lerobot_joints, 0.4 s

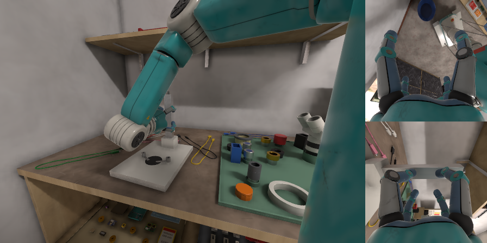R joints 98 37 -132 98 -127 112 23, 511 -404 162, 37 -93 -3, -66 -29 69, 54, tips 0 -34 122, 33 0 123, 0 33 122, -33 0 123. L joints 100 77 -57 104 -59 115 -15, 374 303 397, -5 0 -100, 28 -96 -2, 126, tips 0 73 123, 73 0 123, 0 -73 123, -73 0 123. Torso joints 446. Base. Head -49 14. Camera 138 -70 269, 64 -73 -25, -75 -66 0
{"right_j1.pos": 98.5, "right_j2.pos": 36.5, "right_j3.pos": -132.5, "right_j4.pos": 97.9, "right_j5.pos": -126.7, "right_j6.pos": 112.5, "right_j7.pos": 23.0, "right_grip.pos": 43, "right_thumb_x.pos": 0.0, "right_thumb_y.pos": -34.2, "right_thumb_z.pos": 122.4, "right_index_x.pos": 32.9, "right_index_y.pos": 0.0, "right_index_z.pos": 122.7, "right_middle_x.pos": 0.0, "right_middle_y.pos": 32.8, "right_middle_z.pos": 122.4, "right_ring_x.pos": -32.9, "right_ring_y.pos": 0.0, "right_ring_z.pos": 122.5, "left_j1.pos": 100.3, "left_j2.pos": 76.6, "left_j3.pos": -57.3, "left_j4.pos": 103.6, "left_j5.pos": -59.3, "left_j6.pos": 115.2, "left_j7.pos": -15.4, "left_grip.pos": 100, "left_thumb_x.pos": 0.0, "left_thumb_y.pos": 72.7, "left_thumb_z.pos": 123.1, "left_index_x.pos": 72.8, "left_index_y.pos": 0.0, "left_index_z.pos": 123.1, "left_middle_x.pos": 0.0, "left_middle_y.pos": -72.8, "left_middle_z.pos": 123.1, "left_ring_x.pos": -72.8, "left_ring_y.pos": 0.0, "left_ring_z.pos": 123.1, "t1.pos": 446.1, "forward.pos": 0.0, "left.pos": 0.0, "turn_left.pos": 0.0, "pan.pos": -48.8, "tilt.pos": 14.3}

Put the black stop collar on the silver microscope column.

{"right_j1.pos": 100.1, "right_j2.pos": 52.2, "right_j3.pos": -129.8, "right_j4.pos": 118.3, "right_j5.pos": -128.5, "right_j6.pos": 111.3, "right_j7.pos": 41.2, "right_grip.pos": 44, "right_thumb_x.pos": 0.0, "right_thumb_y.pos": -34.4, "right_thumb_z.pos": 123.4, "right_index_x.pos": 34.8, "right_index_y.pos": 0.0, "right_index_z.pos": 123.6, "right_middle_x.pos": 0.0, "right_middle_y.pos": 34.7, "right_middle_z.pos": 123.3, "right_ring_x.pos": -34.9, "right_ring_y.pos": 0.0, "right_ring_z.pos": 123.5, "left_j1.pos": 100.4, "left_j2.pos": 76.6, "left_j3.pos": -57.3, "left_j4.pos": 103.6, "left_j5.pos": -59.3, "left_j6.pos": 115.2, "left_j7.pos": -15.4, "left_grip.pos": 100, "left_thumb_x.pos": 0.0, "left_thumb_y.pos": 72.7, "left_thumb_z.pos": 123.1, "left_index_x.pos": 72.8, "left_index_y.pos": 0.0, "left_index_z.pos": 123.1, "left_middle_x.pos": 0.0, "left_middle_y.pos": -72.8, "left_middle_z.pos": 123.1, "left_ring_x.pos": -72.8, "left_ring_y.pos": 0.0, "left_ring_z.pos": 123.1, "t1.pos": 446.1, "forward.pos": 0.1, "left.pos": -0.1, "turn_left.pos": 0.0, "pan.pos": -48.6, "tilt.pos": 14.4}
